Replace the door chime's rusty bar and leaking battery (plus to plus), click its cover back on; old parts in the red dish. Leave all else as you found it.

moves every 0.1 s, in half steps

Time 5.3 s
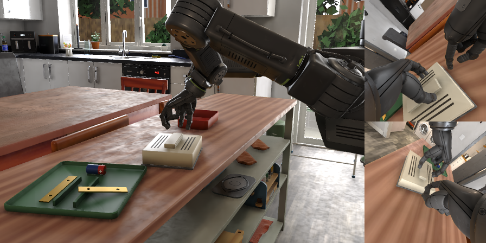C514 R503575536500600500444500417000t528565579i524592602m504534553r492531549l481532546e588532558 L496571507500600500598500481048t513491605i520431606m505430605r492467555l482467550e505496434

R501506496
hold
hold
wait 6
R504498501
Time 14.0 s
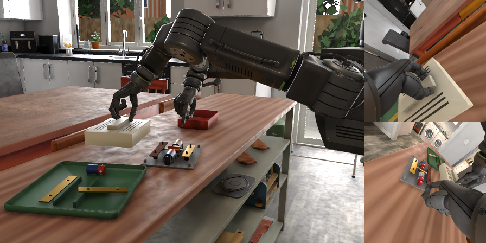C514 R504575541500600500449500414000t528565579i524592602m504534553r492531549l481532546e587532557 L453568516500600492598499482025t513477604i520440605m505440605r491464547l482465542e504505444

L469568506e486568516
L483554504
L496538501
L502518500t506461478m499521490
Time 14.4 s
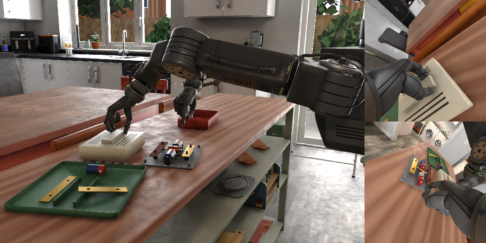C514 R504575541500600500449500414000t528565579i524592602m504534553r492531549l481532546e587532557 L450578517499600494598499482025t513477604i520440605m505440605r491464547l482465542e502514446

hold
hold
hold
Lt504469487i498518495m500516494
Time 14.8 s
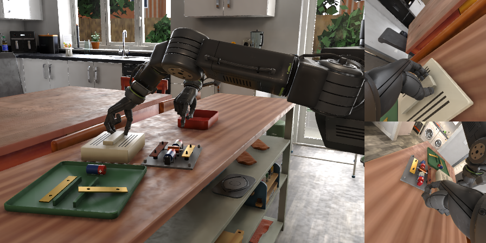C514 R504575541500600500449500414000t528565579i524592602m504534553r492531549l481532546e587532557 L450578517499600494598500482025t514478604i520440605m504440605r491464547l482465542e502515446

Lt501489497i499506499m500506498
Lt500501500i500499500m500499500
Li500499500
Lt500501500i500498500m500498500
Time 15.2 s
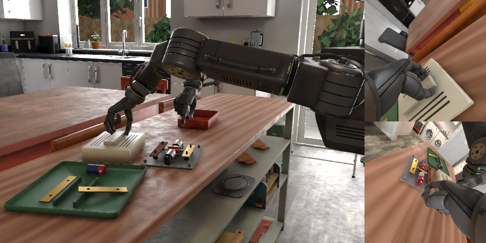C514 R504575541500600500449500414000t528565579i524592602m504534553r492531549l481532546e587532557 L450578517499600494598500482030t514480605i519438605m504438605r491464547l482465542e502515446

Lt500501500i500498500m500498500
Lt500506500i500494500m500494500r500500501l500500501
Lt499510500i500493500m501492500r500501504l501502502
Lt499508500i500495500m501495500r500501503l500501503
Lt499504500i500499500m501499500r500501505l500501505
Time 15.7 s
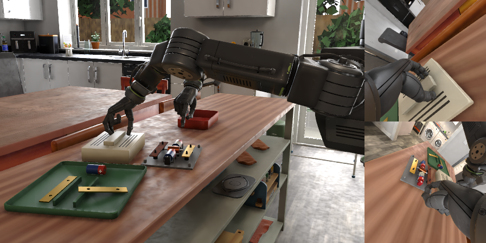C514 R504575541500600500449500414000t528565579i524592602m504534553r492531549l481532546e587532557 L450578517499600494598500482044t513488605i519431605m505431605r491465550l482466544e502515446

Li500502500m500502500r500501504l500501504
L502496500m500502500r500501504
L502492500t500499500l501501502
Lr500500502
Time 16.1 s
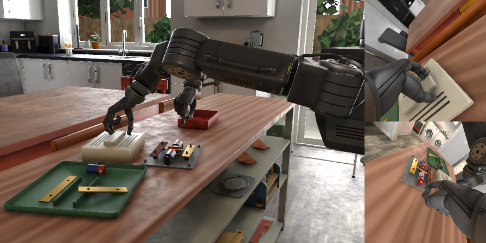C514 R504575541500600500449500414000t528565579i524592602m504534553r492531549l481532546e587532557 L450578517499600494598500482043t513489605i519433605m505433605r491466554l482467548e502515446

hold
Ll500500501
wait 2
Rt500499502m500499501
Rt499487514i499500501m500498511r500501501
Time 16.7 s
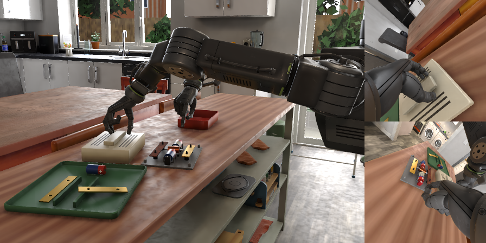C514 R504575541500600500449500414000t528565580i524592602m504534554r492531549l481532546e587532557 L450578517499600494598500482043t513488605i519433605m505433605r491466556l482468550e502514446

Rt495464525i497498502m500507533r500501502l500500501
Rt491441524i496497502m500535548l501500501
Rt488440512m501555540r500501504l501501503
Rt489453501m501550521r500502505l501500502
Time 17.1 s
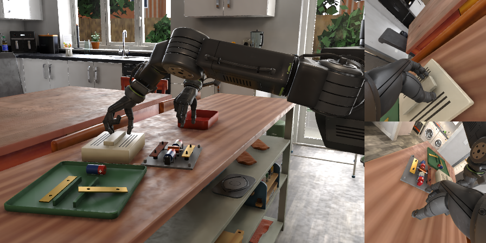C514 R504575541500600500449500414060t518507607i520590604m504571605r492532552l482532548e587532557 L450578517499600494598500482043t513488605i519433605m505433605r491466556l482468550e502514446

Rm501527503
Rm501511499l500500501
Rm500504499
hold
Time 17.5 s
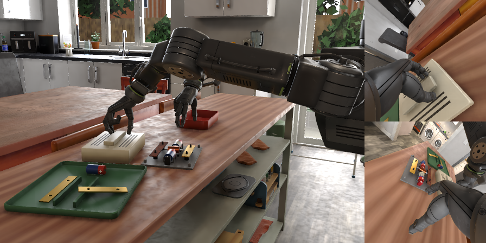C514 R504575541500600500449500414081t513490603i520589604m505589605r492534555l482532549e587532557 L450578517499600494598500482043t513488605i519433605m505433605r491466556l482468550e502514446

Rl500501501
R501498494500504500500t499510501i500495501m500494500 L504492499
R496498485500512500500t499516501i500489501m500488500 L504484499
R489496474500522500500t500515501i500488501m500488500 L503470494
R485494464500534500500t500512500i500488500m500488500 L500458488502500502500
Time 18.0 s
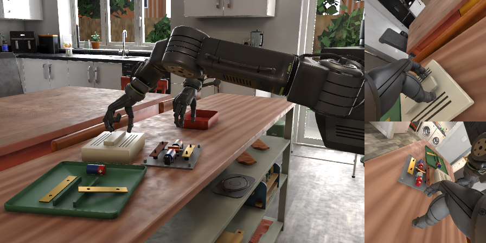C514 R502575538500600500443501417064t513503605i520579606m505580605r492534556l482533550e587531558 L450575516499600493598500482043t513488605i519433605m505433605r491466556l482468550e502513446

R479494457500540502500t500512500i500489500m500488500 L494458473
R478494453500542502500t500513500i500489500m500488500 L487468448501498504500
R478494451500542502500t500507500i500489500m500488500 L478480424503498504500
R476492450500542502500t500504500i500495500m500495500e489468489 L470488403503498506500e489486414
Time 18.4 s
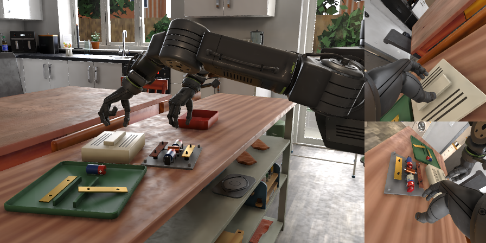C514 R498575530500600500424500435037t513516605i520566606m505566605r492534556l482533550e588529558 L448569509497600495598502483043t513488605i519433605m505433605r491466556l482468550e501510437

R478494451500542502500t500502500i500495500m500495500 L466492391503500506500e489500400
R478492451500544502500t500503500i500498500m500499500 L467496385503500508500e490516394
R478494451498544502500t501511498i500494499m500495499r500500498l501500499 L467498385503498508500e496522395
R476494452498542502500t500502500i500498500m500499500r500499500l501500500 L467500385503498508500e503520400
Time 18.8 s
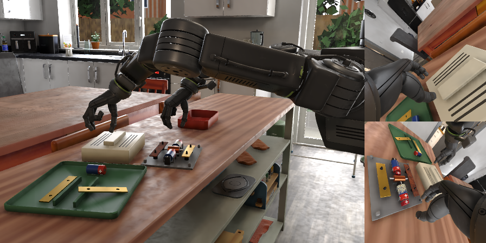C514 R494574521500600500410500457029t513520604i520561605m505561605r492534555l482533550e585521555 L441569488492600497598508483043t513488605i519433605m505433605r491466556l482468550e499511417

R478496453498542502500t501509498i500494499m500495499r500500499l500500499 L467502385503498506500
R478498453500542500500t499495501i500501501m500501501r500500501l500500501 L467504387503498506500e512534407
R478502451500544500500i500501500 L467508387503498508500
R478506453500544500500e465492447 L465510386503498508500
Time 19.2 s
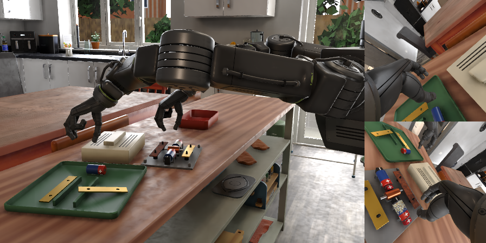C514 R489574513500600500402500483026t513521604i520559606m505560605r492534555l482533550e580515547 L434570468487599499598512484043t513488605i519433605m505433605r491466556l482468550e501516399

R478510453500544502500t500497500e464508449 L465510386505498509500
R478512453500544502500e464524449 L467510387505498509500
R479512457500540502500e466528449 L470510395503498508500
R485510464500532502500e474526456 L474510406501500508500
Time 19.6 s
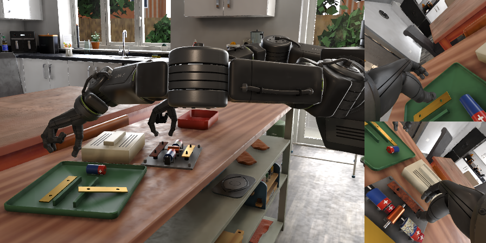C514 R484576504500600500400499510029t512518604i520560605m505561606r492534556l482533550e574517538 L427572447482598502597518486043t513488605i519433605m505433605r491466556l482468550e507521385

R491506477500522502500 L479508427501500506500
R497502490 L487504448
L494500471
L500498488
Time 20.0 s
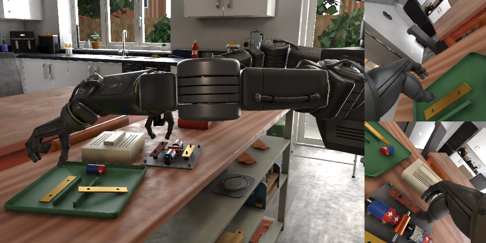C514 R483577501499600500402499519029t512518604i520560605m505561606r492534556l482533550e572519534 L424573436480598503597521486043t513488605i519433605m505433605r491466556l482468550e510524379

hold
hold
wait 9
L504496503
hold
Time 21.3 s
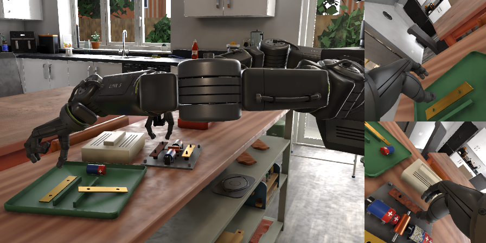C514 R483577501499600500402499519029t512518604i520560605m505561606r492534556l482533550e572519534 L424573436480598503597521486043t513488605i519433605m505433605r491466556l482468550e510524379

hold
hold
R504506501
R504516501500500498500e496522497
R504530501e496538499
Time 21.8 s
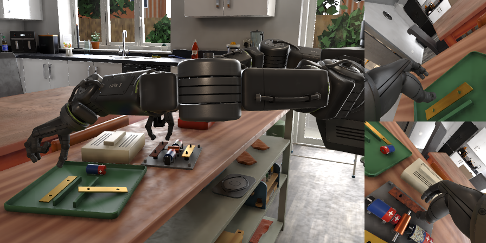C514 R483578501499600500402499519029t512518604i520560605m505561606r492534556l482533550e572520534 L424573436480598503597521486043t513488605i519433605m505433605r491466556l482468550e510524379

R504538501e496552501
R504536501e498546502
R504526501e498536500
R504514501
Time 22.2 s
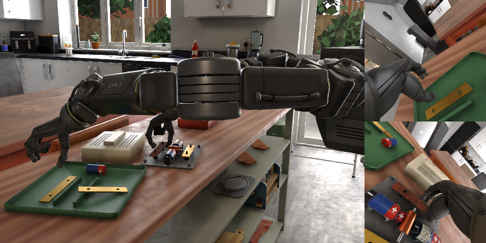C514 R483584501500600500402500519029t512519604i520560605m505561606r492534556l482533550e571528535 L424573436480598503597521486043t513488605i519433605m505433605r491466556l482468550e510524379

hold
hold
Rt501502501i500498500m500497500
Rt501504501i500495500m500494500
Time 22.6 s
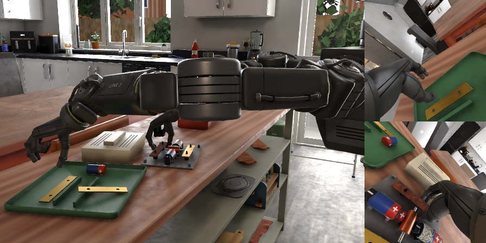C514 R483585501500600500402500519026t512520604i520559605m505559606r492534556l482533550e571529535 L424573436480598503597521486043t513488605i519433605m505433605r491466556l482468550e510524379

hold
Rt501505500i500495500m500494500
Rt500506500i500499500m500499500
Rt501505499i500498500m500497499
Rt502515495i499493498m500492496r500500498l500500498
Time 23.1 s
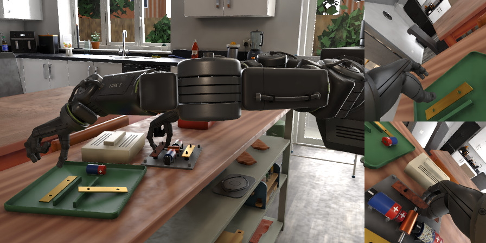C514 R483585501500600500402500519019t512524605i520556606m505556606r492534556l482533550e571529535 L424573436480598503597521486043t513488605i519433605m505433605r491466556l482468550e510524379

Rt503524490i498488496m500487494
Rt503526488i498486495m499486493r500500497l501500498
Rt502524490i498487496m499488495l501500498
Rt502517493i499488496m500496499r500500498
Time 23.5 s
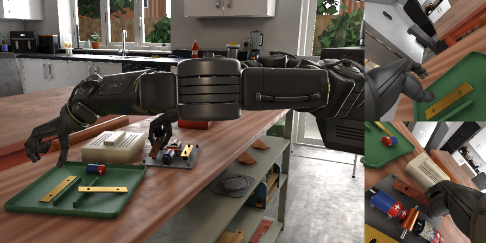C514 R483585501500600500402500519000t513536601i519551604m504544600r492534553l483533547e571529535 L424573436480598503597521486043t513488605i519433605m505433605r491466556l482468550e510524379

Rt502512495m500498500r500500498l500500498
Rt502514494i499488496m500497499r500500498l500500498
Ri498488496m500495498r500500498
Rt501515493r500500498l500501498
R504490501
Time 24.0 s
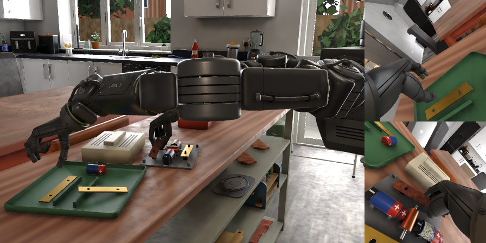C514 R483585501500600500402500519000t513535602i519549604m505542601r492534550l482533545e571529535 L424573436480598503597521486043t513488605i519433605m505433605r491466556l482468550e510524379

R504482501t502516493i498488496r500500498l500501498e498504500
R502472500e500508502
R502464500e500510502
R502462500t502518492m499496498r500501499l500501499e500508502
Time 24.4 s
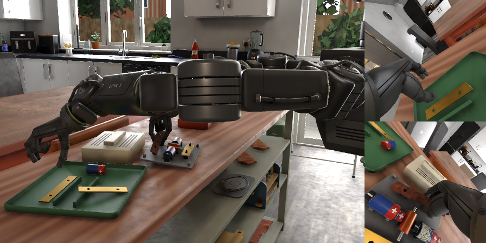C514 R483581501500600500402500519000t512535602i519547603m505541601r492534548l482534543e571529535 L424573436480598503597521486043t513488605i519433605m505433605r491466556l482468550e510524379

R504466501e500504502
R504480501t503517492i499494498m499496499e502506498
R504490499r499501499
Rt503516492i499493497
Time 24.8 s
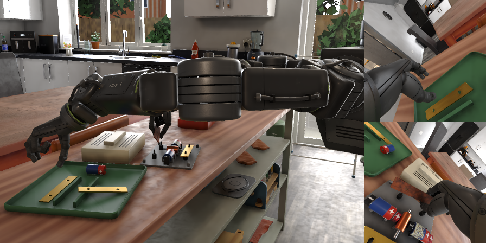C514 R483577501500600500402500519000t513540601i518545603m504542602r492535547l482535543e572530536 L424573436480598503597521486043t513488605i519433605m505433605r491466556l482468550e510524379

Rt503516492i499491497m500494498
R502498500r500501500
hold
Rt503516492i499490496
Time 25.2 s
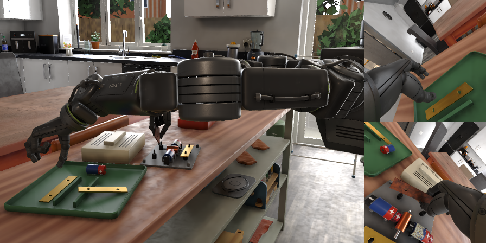C514 R483577501500600500402500519000t513540601i519545604m504541602r492536547l482535543e572530536 L424573436480598503597521486043t513488605i519433605m505433605r491466556l482468550e510524379

R504496501m500494497
R505488507t503517491
R508478513
R514462528500502500500
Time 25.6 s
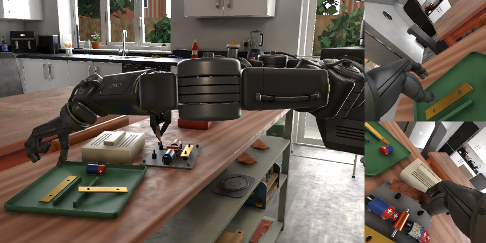C514 R483575503500600500402500519000t513541601i520545604m503540602r492536547l482535543e572529537 L424573436480598503597521486043t513488605i519433605m505433605r491466556l482468550e510524379

R520452545500504500500
R527454568500506500500i497490496
R535466587500508500500
R543484603500510500500e548488567
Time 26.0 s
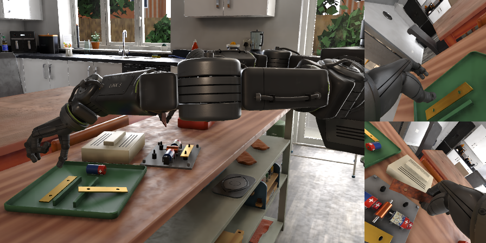C514 R488568515500600500403499523000t513541601i519545604m503540602r492536547l482535543e577526545 L424573436480598503597521486043t513488605i519433605m505433605r491466556l482468550e510524379

R546496611500510500500
R545502615500510500500
R547504615500510500500
R547504615500510500500
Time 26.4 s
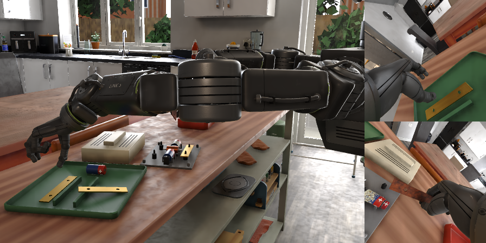C514 R496569536499600500404499529000t513541601i519545604m503540602r492536547l482535543e588526558 L424573436480598503597521486043t513488605i519433605m505433605r491466556l482468550e510525379

R547504615500510500500e558504550
R545504617500510500500e555504544
R545504615500510500500e557504540
R547506615500512500500e554508535
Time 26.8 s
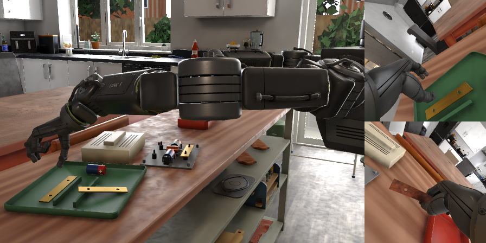C514 R504570557499600500406499535000t513541601i519545604m503540602r492536547l482535543e599527567 L424573436480598503597521486043t513488605i519433605m505433605r491466556l482468550e510524379

R547504615500510500500e551506529 Le497494506
R547504617502510500500e547508526
R545504617502510500500e544506522 Le498508502
R545506615500512500500
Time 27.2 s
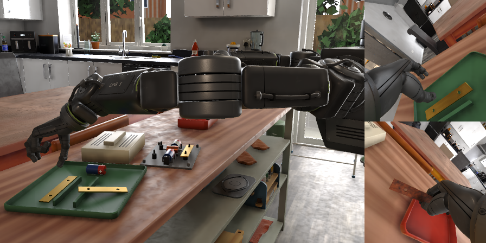C514 R512571579499600501409499541000t513541601i519545604m503540602r492536547l482535543e608528572 L424573436480598503597521486043t513488605i519433605m505433605r491466556l482468550e510524379

R546510613500510500500
R541514602500510500500 L502498498
R537520588500508500500
R526518562502506500500
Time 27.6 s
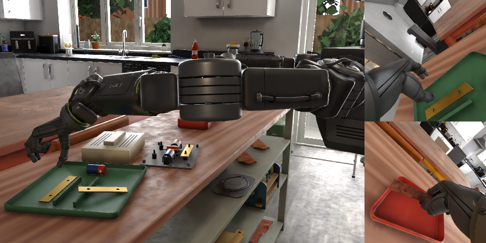C514 R518574597499600500411499546000t513541601i519545604m503540602r492536547l482535543e614530575 L424573436480598503597521486043t513488605i519433605m505433605r491466556l482468550e510524379

R519512539502504500500
R512506520
hold
R502498500
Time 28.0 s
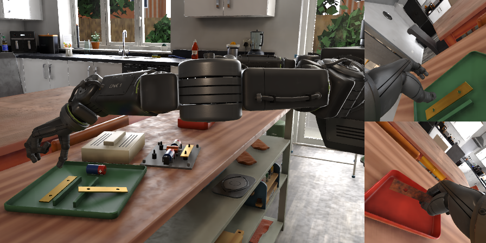C514 R520575600499600501412499547000t513541601i519545604m503540602r492536547l482535543e615532575 L424573436480598503597521486043t513488605i519433605m505433605r491466556l482468550e510524379

hold
hold
hold
R502510500
R504522503
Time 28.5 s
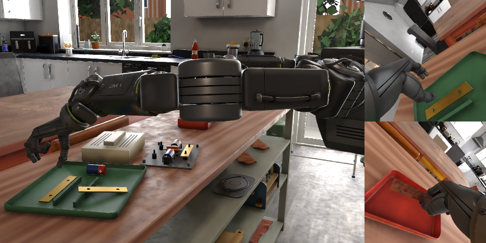C514 R520576600499600501412499547000t513541601i519545604m503540602r492536547l482535543e615532575 L424573436480598503597521486043t513488605i519433605m505433605r491466556l482468550e510524379

R504544503
R503558504e490522497
R502556502
R502540502
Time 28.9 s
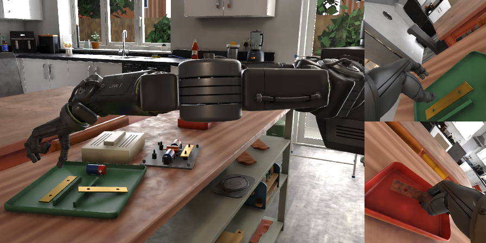C514 R520585601499600501412499547000t513541601i519545604m503540602r492536547l482535543e614535575 L424573436480598503597521486043t513488605i519433605m505433605r491466556l482468550e510525379

R502522498
hold
R504500499
hold
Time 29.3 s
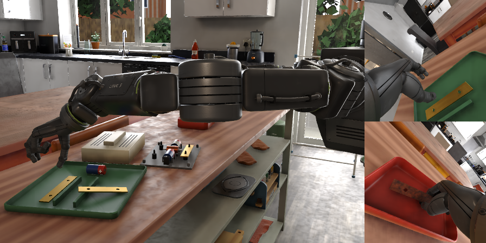C514 R520588601499600501412499547000t513541601i519545604m503540602r492536547l482535543e614537574 L424573436480598503597521486043t513488605i519433605m505433605r491466556l482468550e510525379

hold
Rt502512494i499492497
Rt501504498i500497499m500499499
Rt500499500i500501500m500501500
Rt500499500
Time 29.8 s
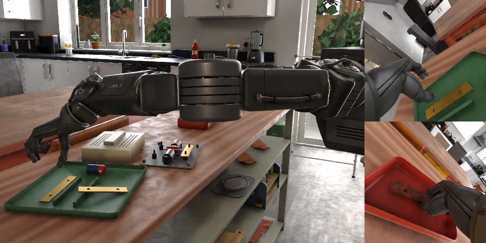C514 R520588601499600501412499547000t513540601i519546605m503541602r492536547l482535543e614537575 L424573436480598503597521486043t513488605i519433605m505433605r491466556l482468550e510525379

Rt500499500i500502500m500502500
Rt500498500i500502500m500503500
Rt500493501i500506500m499507501r500499501l500500501
Rt499484502i501514500m500514502r500499504
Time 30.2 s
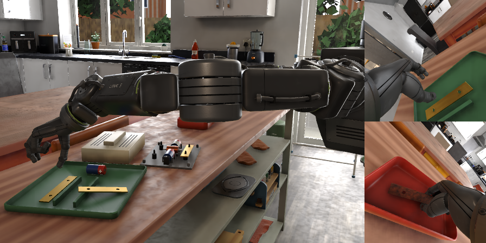C514 R520588601499600501412499547000t513536602i519550605m503546603r492535548l482535543e614537575 L424573436480598503597521486043t513488605i519433605m505433605r491466556l482468550e510525379

Rt499481503i500515501m500517503r500499503l500498504
Rt500484502i500511501m502515502r500499506l500499503
Rt500490501l501498505
R502500500t500493500m502503500r500499504
